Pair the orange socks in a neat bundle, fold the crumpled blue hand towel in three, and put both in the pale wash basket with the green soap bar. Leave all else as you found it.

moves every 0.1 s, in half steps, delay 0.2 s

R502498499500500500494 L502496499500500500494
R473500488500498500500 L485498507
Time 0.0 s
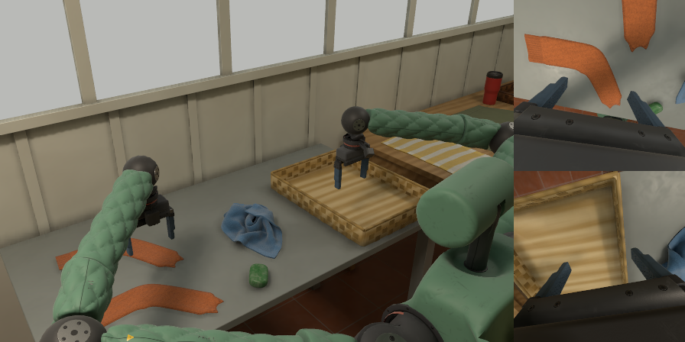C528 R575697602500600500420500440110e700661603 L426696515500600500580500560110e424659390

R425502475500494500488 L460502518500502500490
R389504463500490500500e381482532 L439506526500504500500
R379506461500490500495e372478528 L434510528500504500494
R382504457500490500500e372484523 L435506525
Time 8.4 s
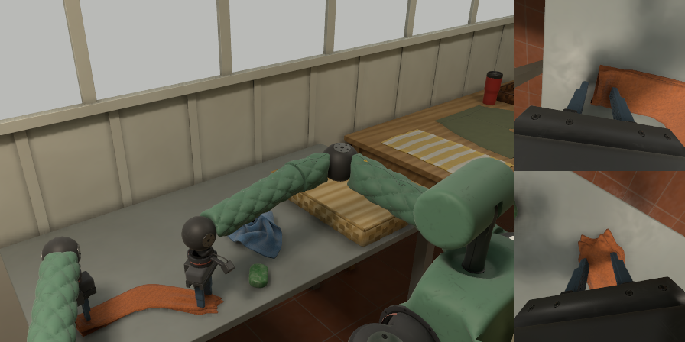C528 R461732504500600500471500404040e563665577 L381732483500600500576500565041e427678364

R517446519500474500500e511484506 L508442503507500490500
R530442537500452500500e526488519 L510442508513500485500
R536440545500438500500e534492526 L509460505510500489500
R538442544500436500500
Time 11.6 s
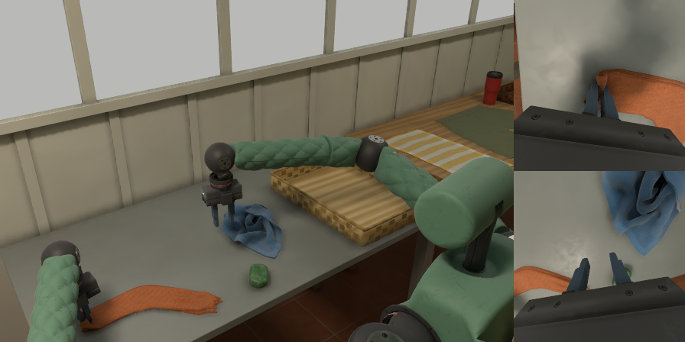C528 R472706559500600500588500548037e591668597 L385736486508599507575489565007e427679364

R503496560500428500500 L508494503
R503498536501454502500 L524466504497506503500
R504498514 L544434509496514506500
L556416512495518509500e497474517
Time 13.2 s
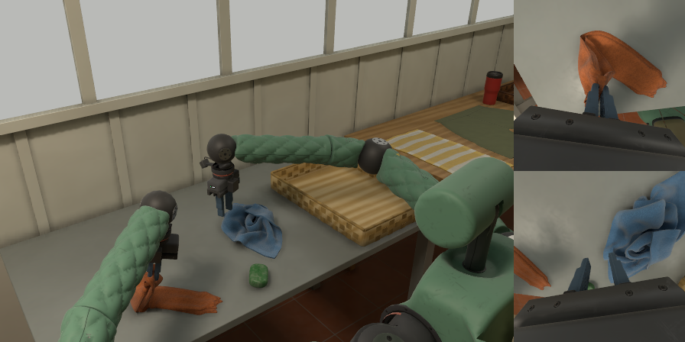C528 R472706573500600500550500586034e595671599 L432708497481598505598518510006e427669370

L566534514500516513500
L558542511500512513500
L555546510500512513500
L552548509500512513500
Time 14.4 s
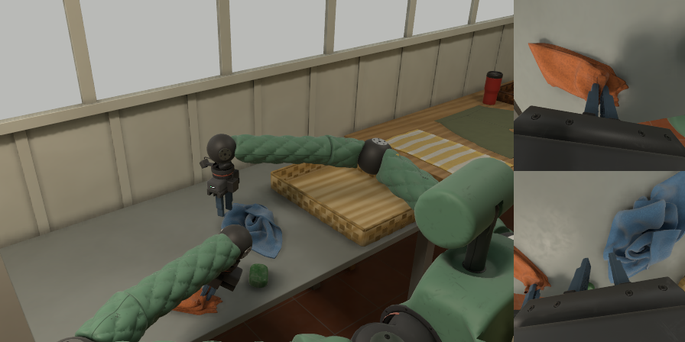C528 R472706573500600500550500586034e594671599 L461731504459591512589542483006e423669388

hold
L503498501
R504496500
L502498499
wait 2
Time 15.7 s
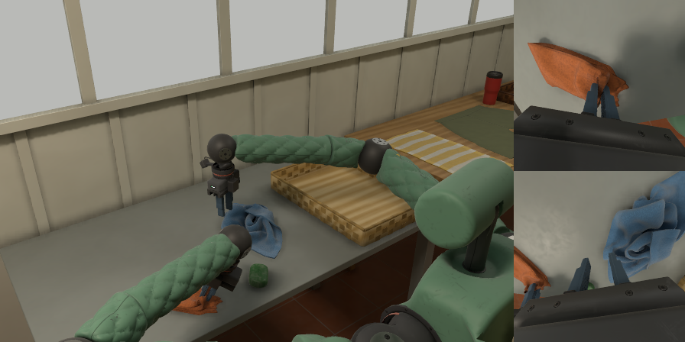C528 R472706573500600500550500586034e595671599 L461731504460591512589542483019e423669388

L519470498498500495500
L530446499498500490500
L543440507496502486500
L550448519495504485500
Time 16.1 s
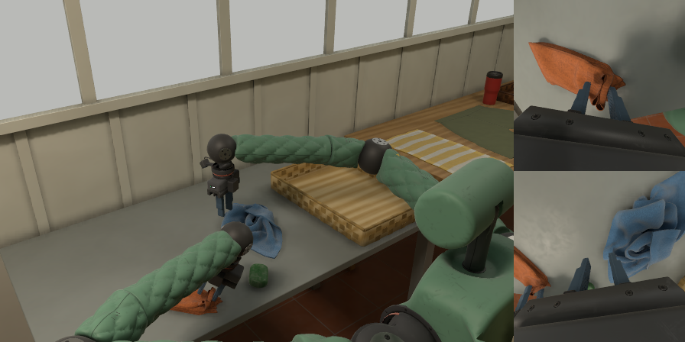C528 R472706573500600500550500586034e595671599 L464727503462592511590540483033e423668388

L556462536491508480500e498476558
L562472549489514476500e499476571
R502496499 L570482563489518472500e502480587
L576488571489518472500
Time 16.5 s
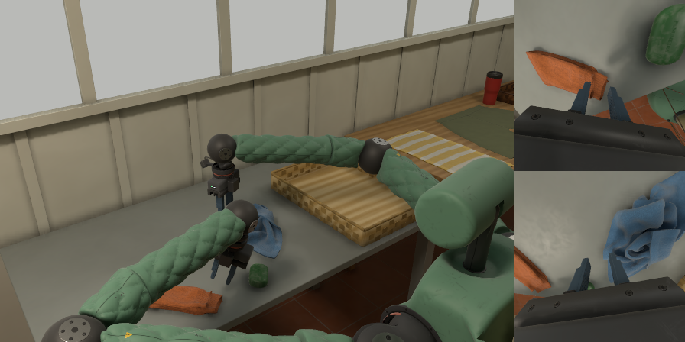C528 R472706573500600500550500586034e595671599 L474718509474596508594527477033e423663395

L579490576489518470500
L574494570488518473500
L547496545494512483500
L520496515
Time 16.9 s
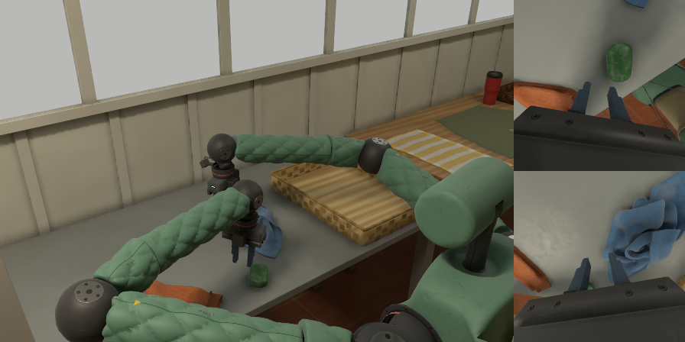C528 R472706573500600500550500586034e594671599 L489716524495600502593505464033e424659414

hold
hold
B500499500
B504492500
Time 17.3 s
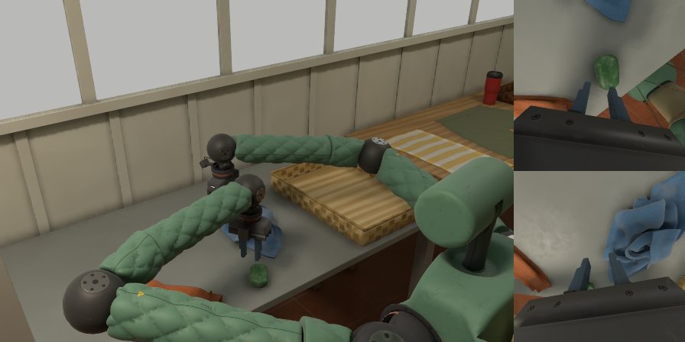C528 R472706573500600500550500586034e594671599 L493716527500600501592500460033e424660422

L503498501 B510479500
B516465500
B520455500
B523449500
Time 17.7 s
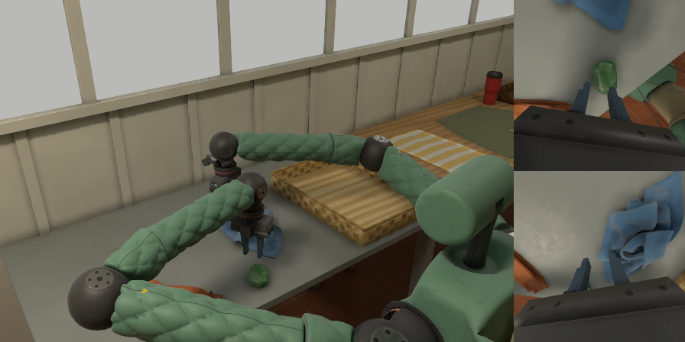C528 R475706578500600500550500586034e597671603 L495716532501600501592500460033e426660426

B523450500
B520457500
B514469499
B508483499
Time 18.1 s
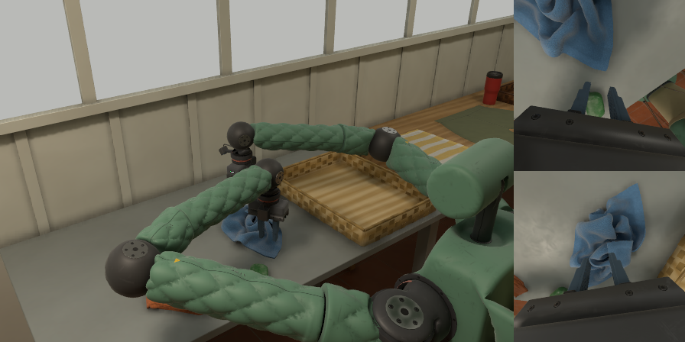C528 R486706599500600500550501586034e607671622 L507716553500600500592500460033e437660445

hold
hold
hold
hold
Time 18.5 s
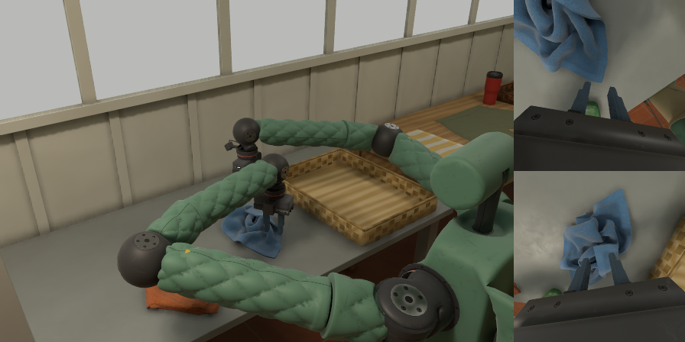C528 R489706604500600500550500586034e611671630 L510716558500600501592500460033e441660452

hold
hold
hold
hold
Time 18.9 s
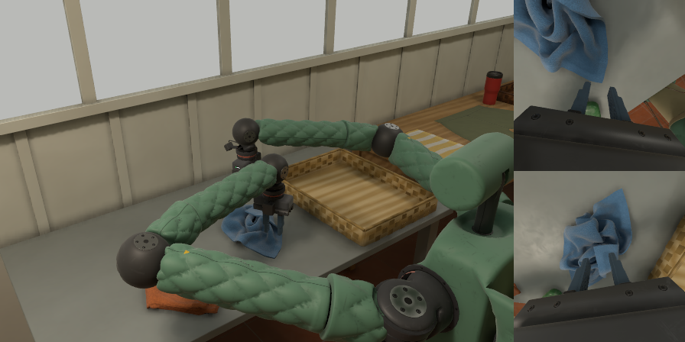C528 R489706604500600500550500586034e612671630 L510716559500600500592500460033e441660453

R506526495500502500500 L503524497
R510554493 L502552495500502500500
R510566493500502500500 L502564495498504501500
R508558494500504500500 L502558495
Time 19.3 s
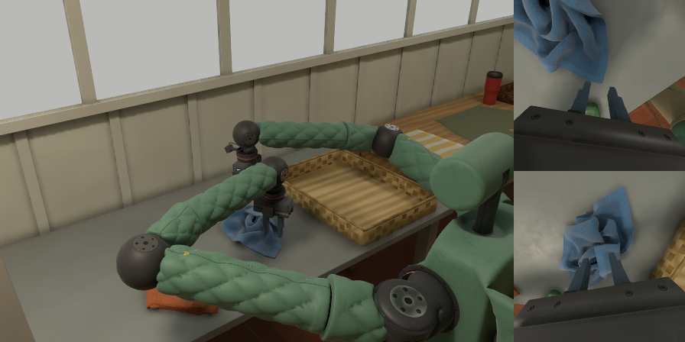C528 R490710603500600500551500586034e612672630 L510719558500600501592500460033e441661453

R506550493e496530500 L503548497e496524506
R506542493 L503542497e499518507
R505534496 L504534498e496522506
R504530498500500500491 L503530497500502500493e495526504
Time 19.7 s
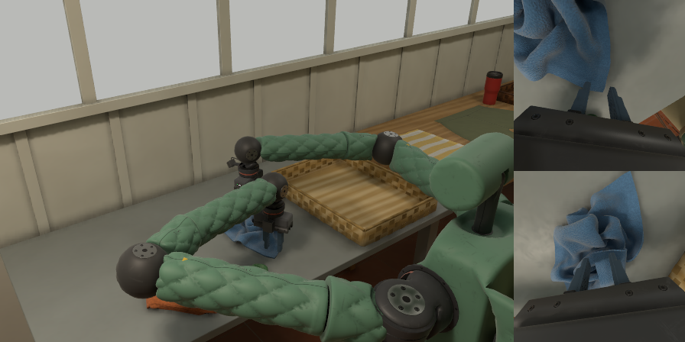C528 R490722602500600500553500585034e613679632 L509731557500600500591500459033e440667453

R503516503 L498516501e496518502
R506504504500500500490 L496504502500500500485e498510501
R508496507 L495506502e499510503
R508496507500500500490 L495506502500500500491
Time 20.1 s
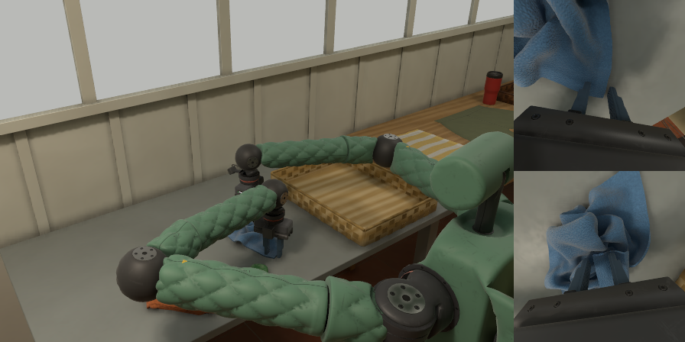C528 R491727602500600500553500585025e613682632 L509736557500600500591500458024e439669453

R507496506500500500490 L493504503
R505498506500500500493 L495504502499500498495
R505496506500500500493 L493504503499498498495
R507496506500500500495 L495504502
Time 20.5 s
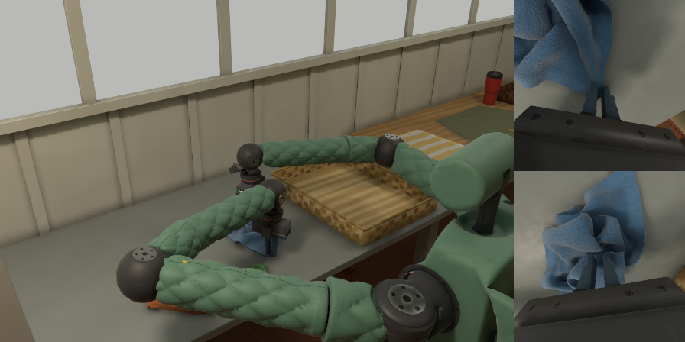C528 R492727603500600500553500585008e614682633 L507736558499600501591501458006e439669453

R506496504 L496504502
R503494503 L499500503
R503472497 L498480505
R505448491 L499456507
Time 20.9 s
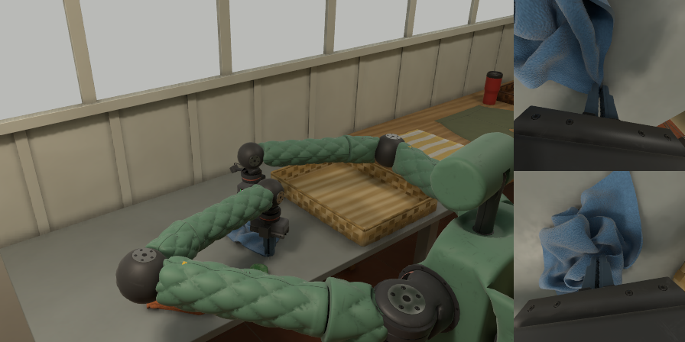C528 R493727605500600500553500585004e615682633 L506736558500600500591500458006e439670452

R506434489 L501438508
R507438490 L502438505e508474512
R506458493 L502456505
hold
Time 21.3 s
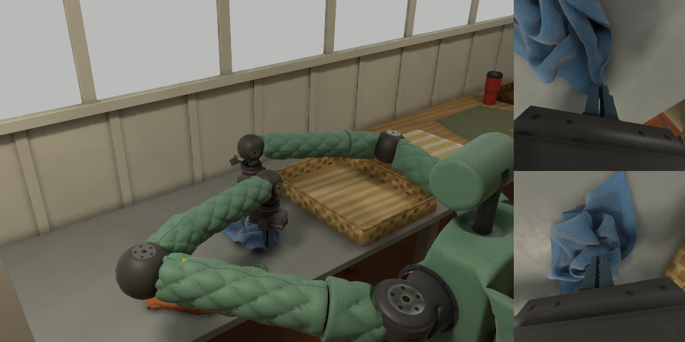C528 R493718603500600500553500585004e615678633 L506727560500600500591500458006e440667453

hold
L500498500
hold
hold
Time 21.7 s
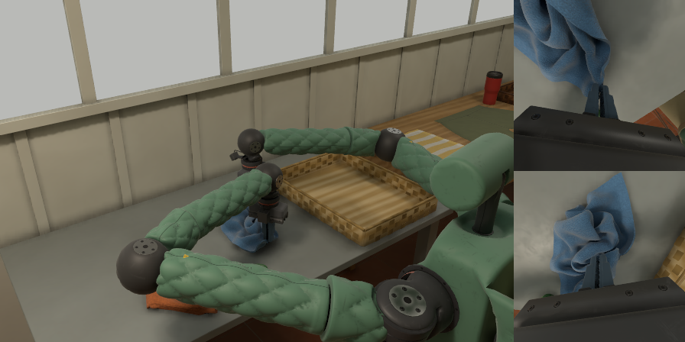C528 R493715603500600500553500585004e615676632 L506724560500600500591500459006e440664453

hold
hold
R500468524502518505500 L480458520504506505500
R498438549507536510500e506468499 L460418538508510507500
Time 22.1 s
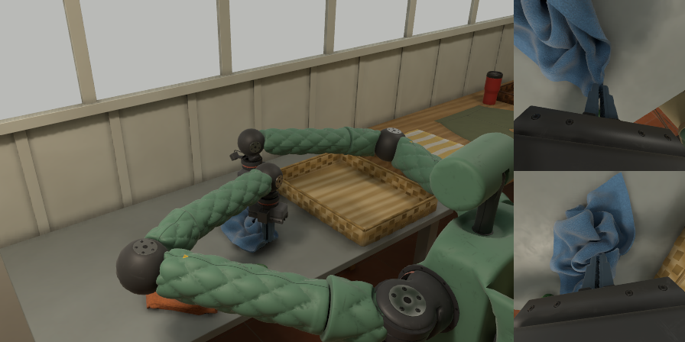C528 R493714603500600500553500585004e615676632 L506724560500600500591500459006e440664453

R498418563508546512500e508456499 L451394547509512509500
R498422558509546511500 L450398545509512509500
R498420558509546511500 L447396548511514510500
R498420558509546511500 L448400550511512510500e510472517
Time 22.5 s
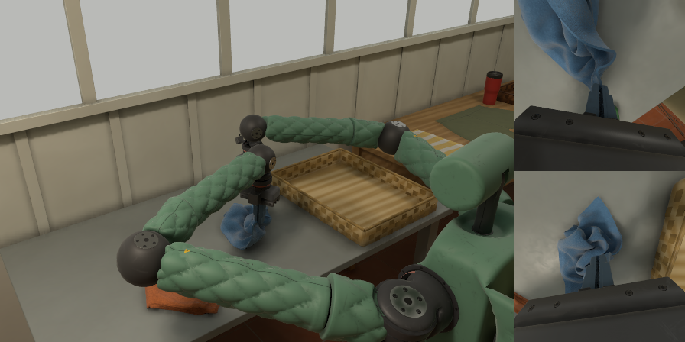C528 R492703612495600505572501569003e618670633 L497708568496600505588506453004e441659453

R499418555506546513500 L449402552509512509500e513466523
R501416555506546513500 L447402553509512509490e514466526
R501412555505546515500 L446402555509512511500
R499410551504546518500e499462489 L446402555510512513500
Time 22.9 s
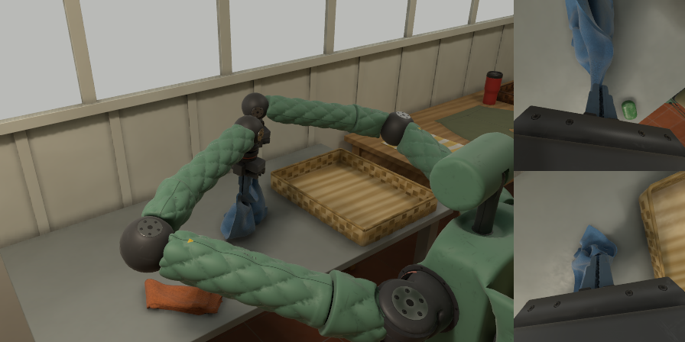C528 R491687624489599512590504542003e620661632 L486688578491599512583515445004e444651455

R500412548502546519500 L447408557510512513500
R500408548504546518500 L446406560510512513500
R500410548504546518500 L446408560509512511500e520472544
R500410548504546518500 L447410562509512511500
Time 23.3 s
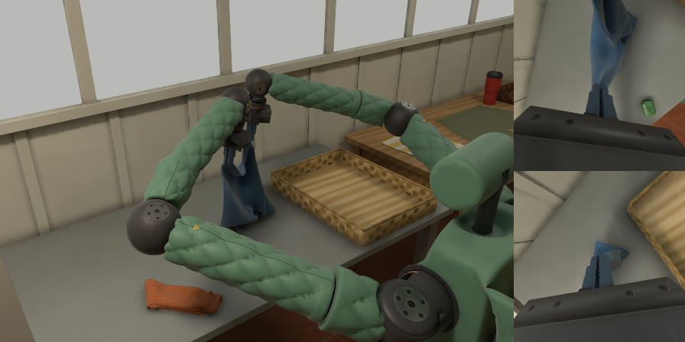C528 R491668635483597519598515510003e621652630 L473668590484597520576525440003e447644460

R499410551503546521500 L444412565510512513500
R495414553505546520500e477466478 L444414570510512513500
R493420556504544523500e472468478 L443420572511512515500
R490420560504540524500e472474478 L442422575514510516500
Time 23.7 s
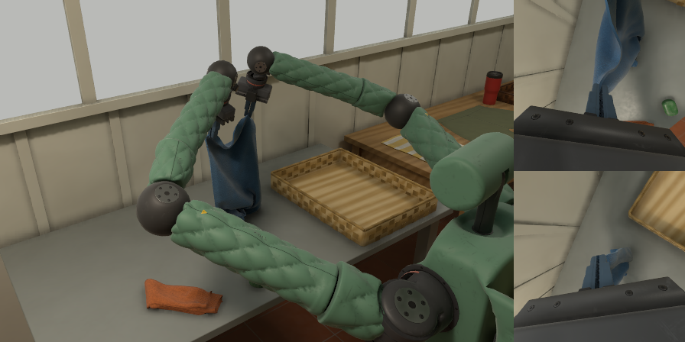C528 R490651646478594527594528479003e621644628 L461650603479594528568534435003e451638468

R487426563503538527500e470482478 L442426579514510516500
R482428563504536529500 L443428583515510518500
R481432568504536529500 L439432589515510518500e542486582
R481432570504536529500 L439434589515508518500e548486586
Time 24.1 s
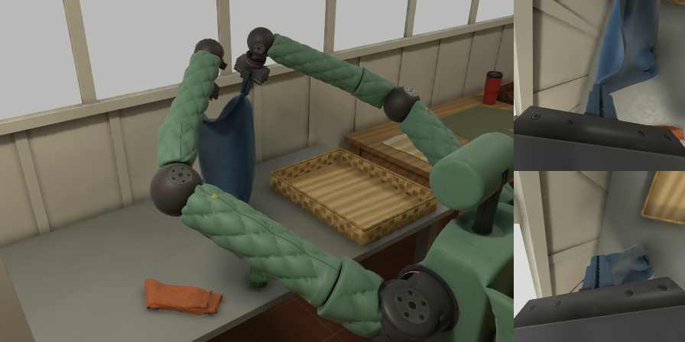C528 R486635658472589536578544454003e618636623 L448635619473589537559545433003e457633479

R481436568506534528500 L441434588515508518500e555488592
R481440566506532528500 L446440584515508518500
R490460540504522518500 L468460554510506513500
R499482516 L488484521
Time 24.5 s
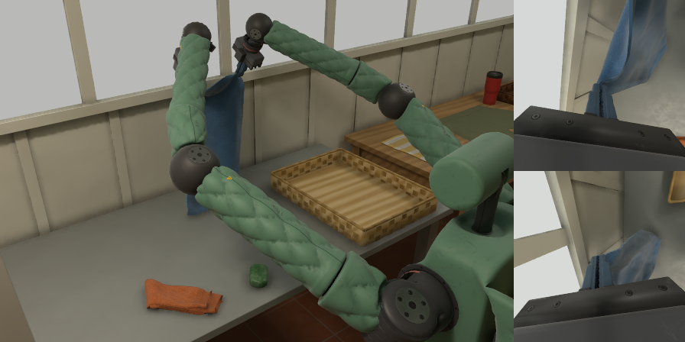C528 R481622673465581546554558439003e613632618 L435622637466582546549557434003e466628494

hold
hold
hold
hold
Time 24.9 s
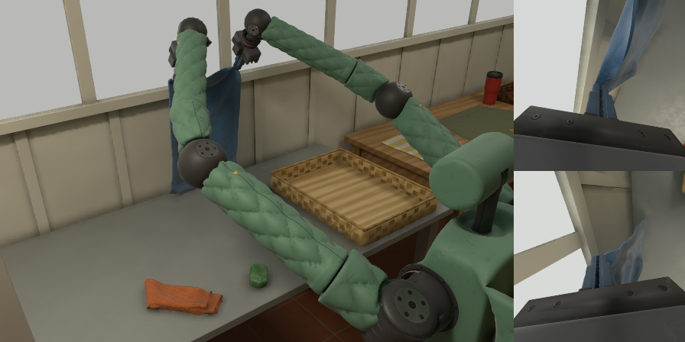C528 R480619677464579550546561436003e610630616 L431619642464579550546561436003e470627500

L508498503
R506498499501500502500 L508498503
hold
L505496498
